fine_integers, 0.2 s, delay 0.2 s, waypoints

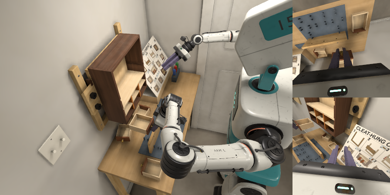R 567 -305 308, 66 54 -53, 63 -77 0, 24. L 499 114 224, 42 -2 -91, 3 100 0, 15. Base. Camera 239 642 1040, 33 -63 -70, -93 -36 -11
56728,-30506,30847,-23487,-8397,-13044,2397,49893,11372,22440,446,27042,-167,1457,0,0,0

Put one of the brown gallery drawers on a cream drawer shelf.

56717,-30503,30829,-23495,-8472,-13118,2397,49874,9218,26640,797,26949,-255,22,21,-4,-1
